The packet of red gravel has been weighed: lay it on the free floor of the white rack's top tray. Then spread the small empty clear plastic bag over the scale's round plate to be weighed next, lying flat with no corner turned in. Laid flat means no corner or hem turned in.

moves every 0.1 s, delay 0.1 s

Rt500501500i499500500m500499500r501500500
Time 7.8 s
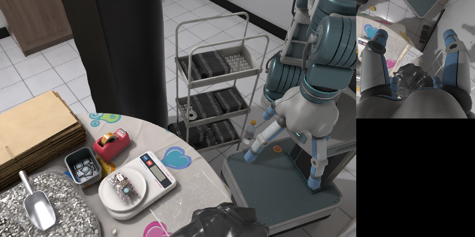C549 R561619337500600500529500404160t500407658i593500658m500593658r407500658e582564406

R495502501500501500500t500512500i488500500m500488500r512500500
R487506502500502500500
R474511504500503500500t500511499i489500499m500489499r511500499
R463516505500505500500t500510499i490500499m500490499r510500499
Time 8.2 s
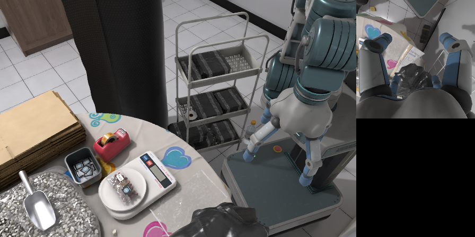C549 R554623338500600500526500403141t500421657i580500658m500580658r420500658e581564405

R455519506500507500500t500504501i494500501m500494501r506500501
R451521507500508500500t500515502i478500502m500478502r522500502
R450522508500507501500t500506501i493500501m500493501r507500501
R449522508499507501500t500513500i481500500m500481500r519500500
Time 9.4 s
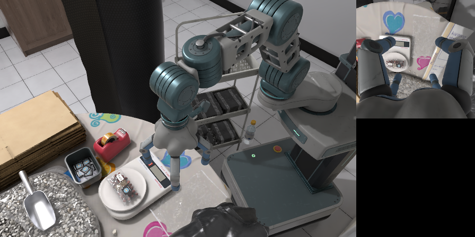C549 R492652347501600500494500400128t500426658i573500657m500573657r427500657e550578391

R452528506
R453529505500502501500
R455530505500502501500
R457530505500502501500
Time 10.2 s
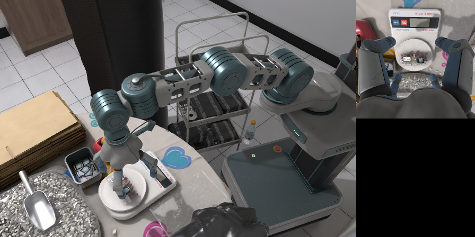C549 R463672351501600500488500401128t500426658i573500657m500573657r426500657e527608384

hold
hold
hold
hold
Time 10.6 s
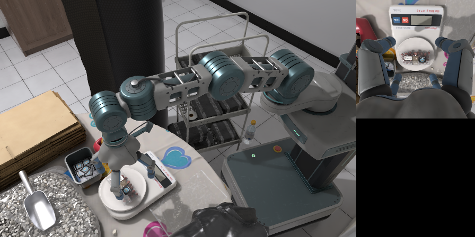C549 R462672351500600500488500401128t500426658i573500657m500573657r426500657e527609383

R499506499t500501500r501500500
R497514497
R495521496499500501500
R494524496
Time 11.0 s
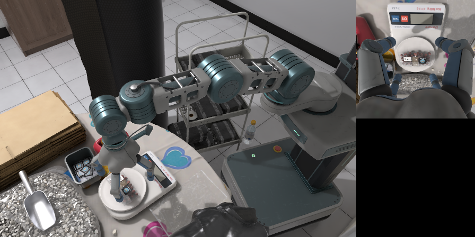C549 R461679350499600500488500401127t500427657i573500657m500573657r427500657e526612382

R495524498
R496522497
R497518498
R498513499t500504500i496500500m500496500r504500500
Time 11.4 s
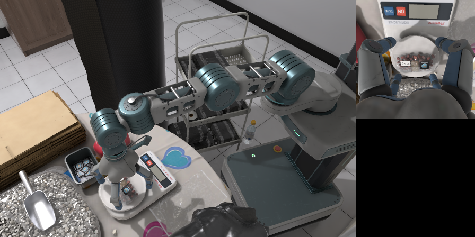C549 R459687349499600499488499401127t500427657i573500657m500573657r427500657e525618382

R500507499i494500501m500494501r506500501
R501502500t500504500i495500500m500495500r505500500
Rt500505500i495500500m500495500r505500500
R501500501501500499500t500511500i490500500m500490500r510500500
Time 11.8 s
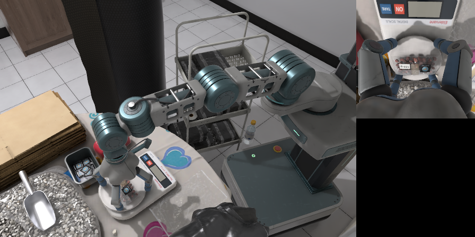C549 R460688349499600499488499401115t500433657i567500658m500567658r433500658e525618382

R501499501t500512500i488500500m500488500r512500500
R501500501t500512500i488500500m500488500r512500500
Rt500503500i497500500m500496500r503500500
Rt500507499i489500499m500490499r510500499
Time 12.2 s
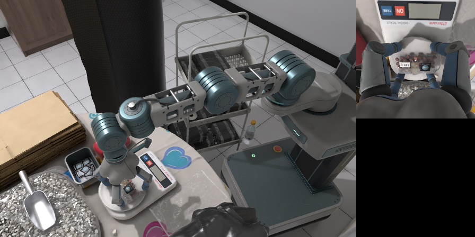C549 R460688350500600500488500401093t500445657i557500658m500557658r444500658e525619381

Rt500511499i483500498m500484498r516500498
Rt500512498i482500497m500482497r518500497
R500501500t500511498i484500497m500484497r516500497
Rt500511498i486500497m500486497r514500497
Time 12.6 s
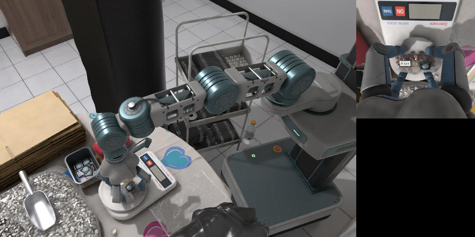C549 R460688350500600500488500401067t500456656i542500656m500542656r458500656e525619381

Rt500510499i488500498m500489498r512500498
Rt500509499i489500498m500490498r511500498
R500501500t500508499i490500498m500490498r510500498
Rt500507499i491500498m500490498r509500498
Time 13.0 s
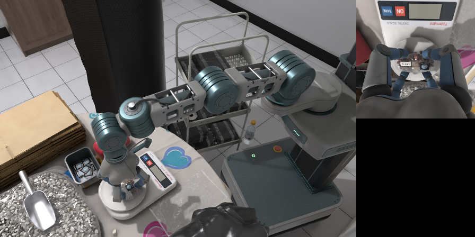C549 R460688350500600500488500401049t500466655i533500655m500534655r467500655e525619381

R500501500t500507499i491500498m500490498r509500498
Ri491500498m500491498r509500498
R500501500t500506499i491500498m500491498r509500498
Rt500506499i491500498m500491498
Rt500506499i491500498m500491498r508500498
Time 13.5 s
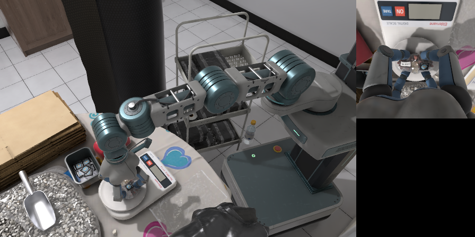C549 R460688350500600500488500401039t500471656i528500655m500529655r472500655e525619381

Rt500507499m500491498r509500498
Ri491500497m500491497
R500502500t500507498i490500497m500490497r509500497
Rt500507498m500490497r510500497
Rt500507498i490500497
Rt500507498m500490497
Rt500507498i490500497
R501498501t500507498r509500497
R503491503t500507498m500490496
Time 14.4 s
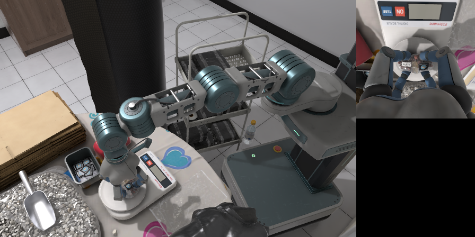C549 R460688350500600500488500401036t500472656i527500655m500527655r474500655e525618381

R506482507t500507498i489500496r510500496
R509472511t500507498m500489496
R511470518
R511473525t500508497r511500496
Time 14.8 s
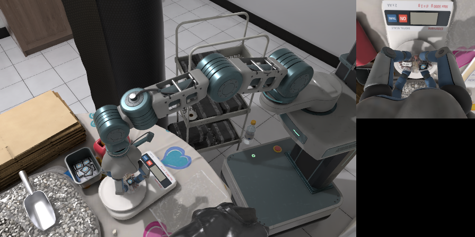C549 R463680353500600500488500401035t500473656i527500655m500527655r474500655e528604386

R509480533500501499500i489500496m500489496
R507488540500504499500
R506495548500505500500
R506498553500505500500
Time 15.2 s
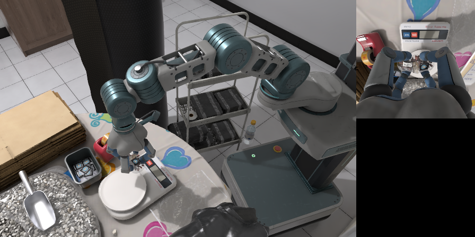C549 R467673371500600500484500401034t500473656i526500656m500526656r474500655e532591398

R506500555500505499500
R505501555500505499500
R505501555500504500500e506488535
R506500555500504500500
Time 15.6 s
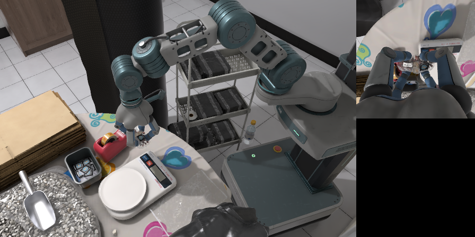C549 R469673394500600500478500403034t500473656i526500656m500526656r474500655e535584412

R506500555500504500500
R505500554500505500500
R505501555500505500500
R505501556501504499500
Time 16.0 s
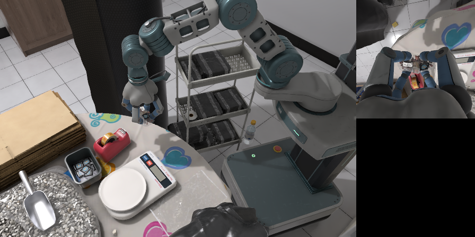C549 R471674417500600499471499404034t500473656i526500656m500526656r474500655e538581426

R505500555501504499500
R506501554500505500500
R506501555500505500500
R505500555500504500500
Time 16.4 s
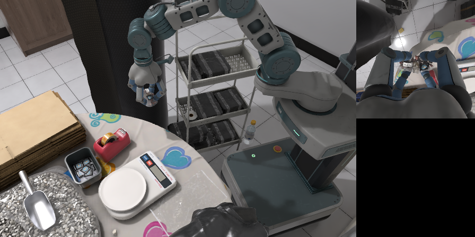C549 R473674437500600500466500406034t500473656i526500656m500526656r474500655e540580437

R505500555501504500500
R507501555501505500500
R510501554500505500500
R513501553500505500500
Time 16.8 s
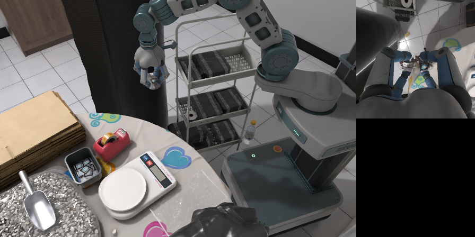C549 R476675463500600500459500409034t500473656i526500656m500526656r474500655e541581449

R519500551500505500500
R525500548500505500500
R531500545
R537500540501502500500
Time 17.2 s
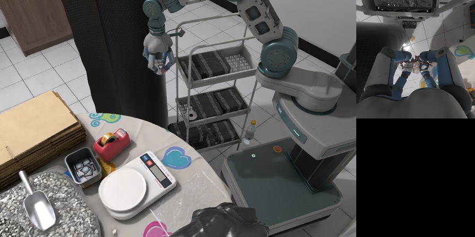C549 R485675482500600500453500412034t500473656i526500656m500526656r474500655e547579460

R542500534
R547499528
R550499524
R552499520
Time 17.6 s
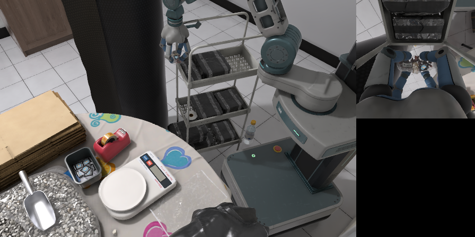C549 R503675496500600500453500412034t500473656i526500656m500526656r474500655e559573465

R552500517
R552500516
R553499516
R553499516
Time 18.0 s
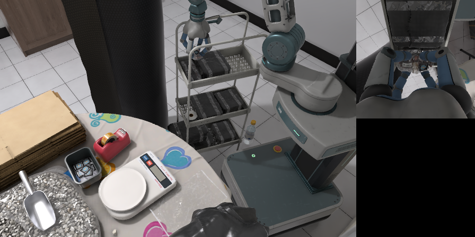C549 R525675503499600500453500412034t500473656i526500656m500526656r474500655e574568466

R553500515
R553500515
R553499516e533496505
R552499516e532497505
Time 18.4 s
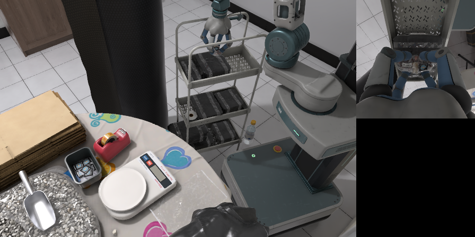C549 R547675510500600501453500412034t500473656i526500656m500526656r474500655e588566467

R549500515e527498503
R543500513
R534499510
R526499508
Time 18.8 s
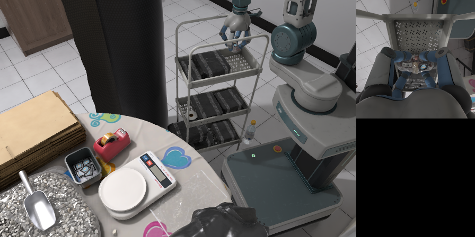C549 R567675516500600500453500412034t500473656i526500656m500526656r474500655e598565468

R516499505
R507500502
hold
hold
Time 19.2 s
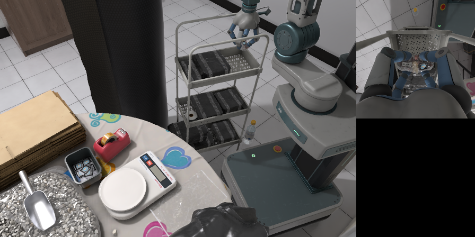C549 R573675517500600500453500412034t500473656i526500656m500526656r474500655e600565468

hold
R499505498
R499511495
R499521493
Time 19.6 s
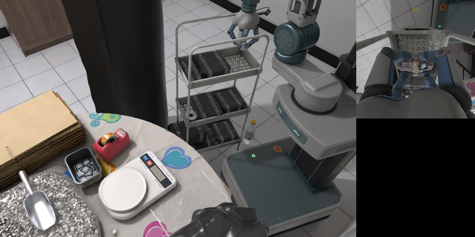C549 R572678516500600500453500412034t500473656i526500656m500526656r474500655e599565469

R500529492
R500534494
R500535497
R500530499
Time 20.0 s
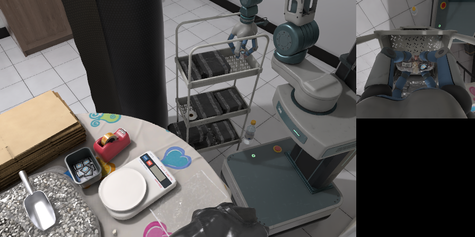C549 R572691514500600500453500412034t500473656i526500656m500526656r474500655e593567478

R500525499
R500519500
R500515500
R500508500t500500499i497500499m500498499r502500499
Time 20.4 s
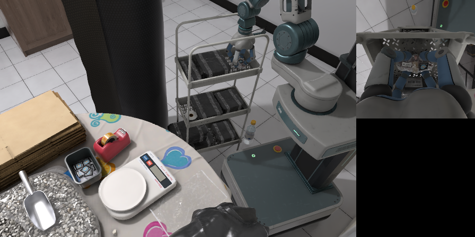C549 R572700514500600500453500412034t500473656i526500656m500526656r474500655e589571486

Rt500486501i513500501m500514501r486500501
Rt500476502i524500502m500524502r475500502
Rt500478501i524500501m500523501r476500501
Rt500482500i521500500m500521500r480500500
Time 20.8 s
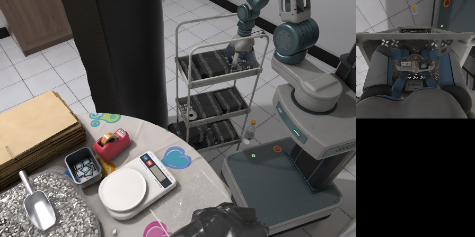C549 R572700514500600501453501412072t500453657i544500657m500544657r454500657e588571486

Rt500488500i516500500m500516500r487500500
Ri511500500m500512500r491500500
Rt500498500i503500500m500503500r498500500
Rt500506500i490500500m500489500r510500500
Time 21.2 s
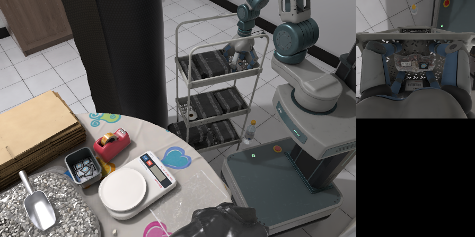C549 R572700514500600500453500412097t500443657i558500657m500558657r442500657e588571486

Rt500512499i482500498m500481498r518500498
Rt500513499i480500498m500479498r520500498
Rt500511499i485500498m500485498r515500498
R500501499499500500500t500508499
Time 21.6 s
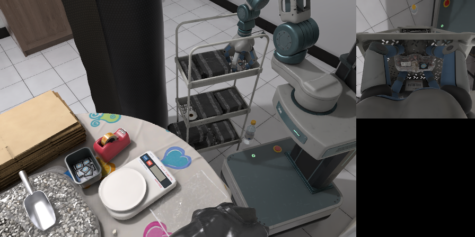C549 R572701514500600501453501412067t500454656i541500655m500540655r459500656e588571486

Rt500492501i513500502m500514502r487500502
Rt500488502i517500503m500518503
Rt500486502i516500502m500517502r486500502
Rt500491501i510500501m500512501r490500501
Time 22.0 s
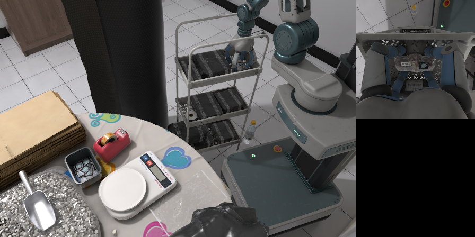C549 R572700514500600500453500412084t500448657i550500657m500550657r451500657e588571486

R500499500i507500501
R500491500r495500500
R500478500t500501500i500500501m500499500r499500500
R501464499t500505500i497500500m500496500r502500500
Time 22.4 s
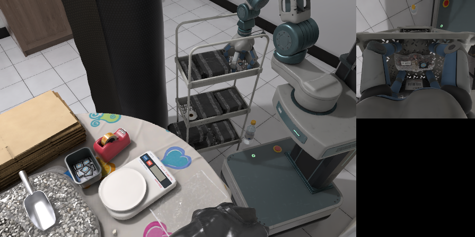C549 R572698514500600500453500412095t500442658i556500658m500557658r445500658e591569482

R501454499
R500448500i497500499m500497500
R500445500m500498500
R500444500r501500500
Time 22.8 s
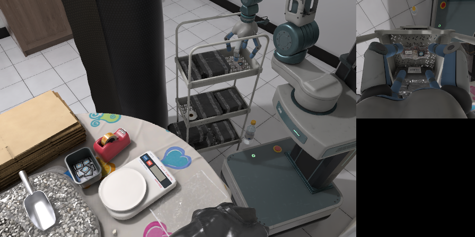C549 R572678514500600500452500412087t500447658i553500658m500553658r447500658e601564466

R500443500
R500443500
R500444500
R500445500
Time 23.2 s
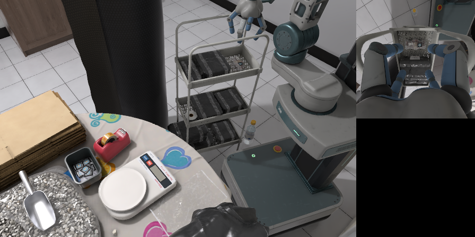C549 R572652514500600500452500412086t500447658i552500657m500552658r448500658e607565454

R500449501
R500458501
R500469500
R500484500
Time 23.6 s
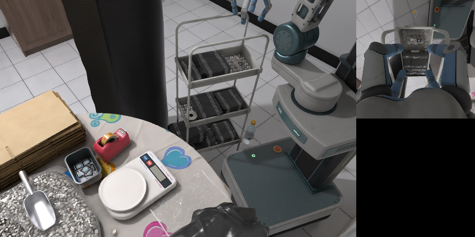C549 R572634514500600500452500412086t500447658i552500657m500552658r448500658e609565452

hold
hold
hold
hold
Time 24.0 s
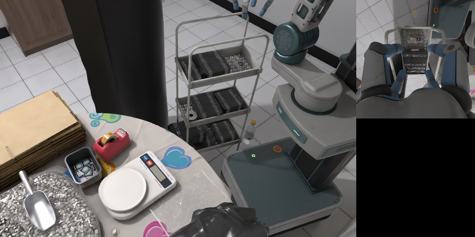C549 R572633514500600500452500412086t500447658i552500657m500552658r448500658e609565452

Rt500497501i507500501m500503501r494500501
Rt500486503i528500502m500514503r474500501
Rt500474502i547500496m500529502r454500496
Rt500467499i553500487m500531500r446500487
Ri545500481m500527497r454500481
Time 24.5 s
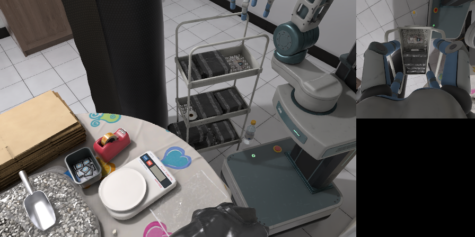C549 R572633514500600500452500412126t500427661i586500658m500572661r415500658e609565452

Rm500517497r473500485
Rt500494498i514500490r485500489
Ri507500494
hold
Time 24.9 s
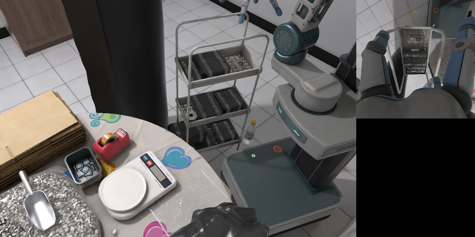C549 R572633514500600500452500412160t500408658i621500641m500593658r378500640e609565452

Re505500503
Re512500507
Re517500511
Re518499512
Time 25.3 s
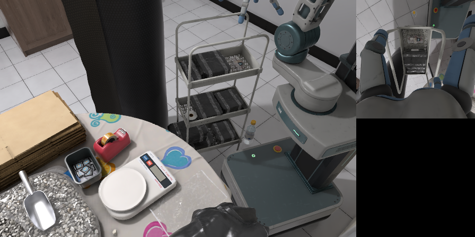C549 R572633514500600500452500412160t500407657i624500638m500594657r376500639e613565455

Re517499512
Re516499512
Re515499513
Re515499512
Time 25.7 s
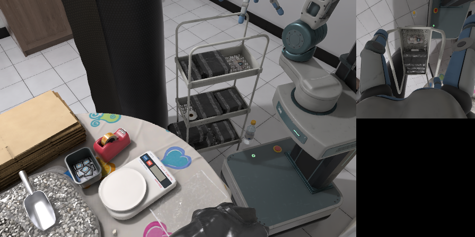C549 R572633514500600500452500412160t500407657i624500638m500594657r376500639e619565460

Re513499512
Re512499511
Re511499511
Re510500510
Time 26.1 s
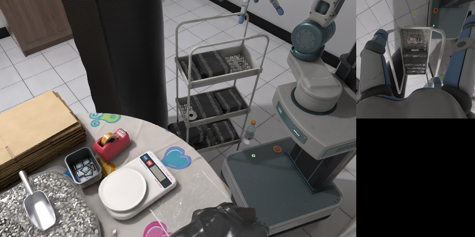C549 R572633514500600500452500412160t500407657i624500638m500594657r376500639e625564465

R499500499t500505500m500495500e509500508
R495500493t500512500m500487500e505500504
R490500486499501501500t500512500
R482499475497502503500t500511500m500489500
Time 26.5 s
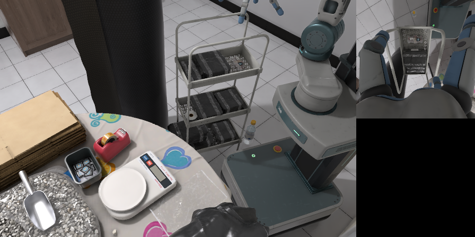C549 R571633512500600500452500412151t500416658i624500638m500586658r376500639e627564467

R476500466496502503500t500511500m500489500
R473500460496502503500t500511500m500489500
R470500456496502504500t500511500m500489500
R471501454495502504500t500511500m500489500
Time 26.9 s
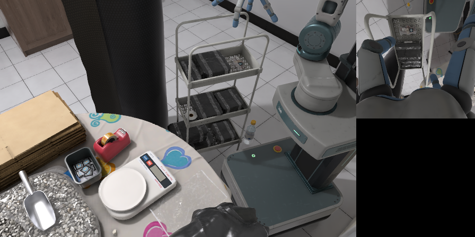C549 R559632495495600495449493414121t500431658i624500638m500571658r376500639e625564465

R472501453495503504500t500511500m500489500
R473501452495503504500t500511500m500489500
R474501451494503504500t500512500m500489500
R476500451494503505500t500512500m500489500
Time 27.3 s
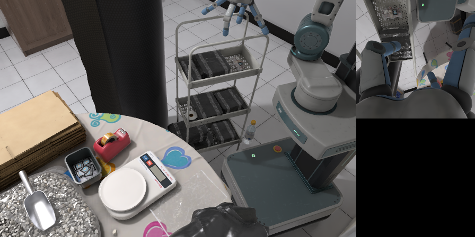C549 R548632475490599489446485417094t500446658i624500638m500558658r376500639e622564464

R477500450494503505500t500512500m500488500
R479501449494503505500t500512500m500488500
R479502449494503505500t500513500m500487500
R481504449494503505500t500513500m500487500
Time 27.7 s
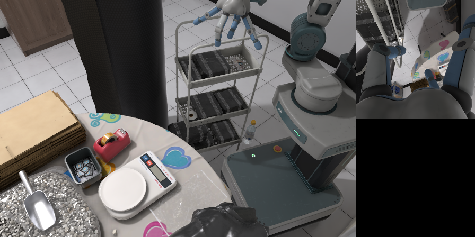C549 R538633454482597483443475421064t500461658i624500638m500544658r376500639e620565463

R482506449494503505500t500513500m500487500
R484510449494503504500t500506500m500486500
R486514450494503504500t500506499m500492499e489499505
R488518450493504506500t500505499i499500500m500494498
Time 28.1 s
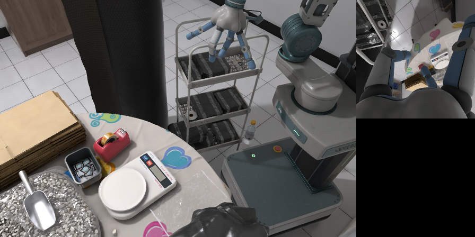C549 R532636435477594477442467426039t500472658i624500638m500530658r376500639e616565464

R491521452492505507500t500503500i500500499m500496500
R492524452492504507500t500502499i499500501m500494498
R493527454493504507500t500499500i501500500m500498500
R495529455493504506500
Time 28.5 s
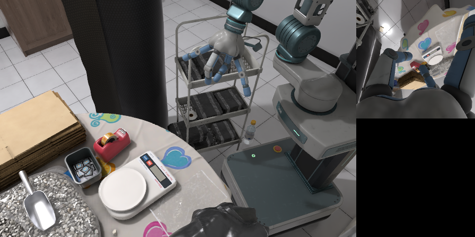C549 R528645414467589469441455433029t500477657i624500638m500524657r376500638e610565464

R495530455493505506500
R495531455493505506500
R495531455494504506500
R495531456494504506500
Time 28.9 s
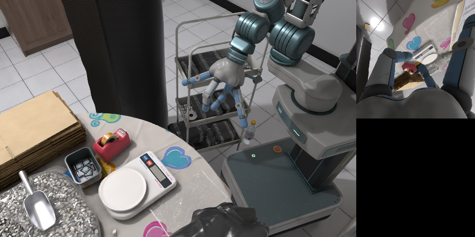C549 R525659393457582463440443443030t500475657i624500638m500524657r376500638e597564457

R495531455493504507500
R496530455493505507500e470509450
R496530455493505507500e475514443
R496530456494504506500e479519440
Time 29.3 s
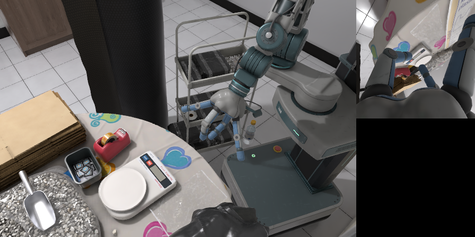C549 R523670376448575459442434452030t500475657i624500638m500524657r376500638e584567437

R494530455496502504500
R494529456
R495526459
R496521468
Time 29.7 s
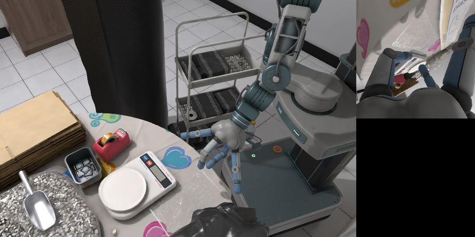C549 R522682357444571457444430457030t500475657i624500638m500524657r376500638e577576415

R496515478
R498508489
R499503496
hold
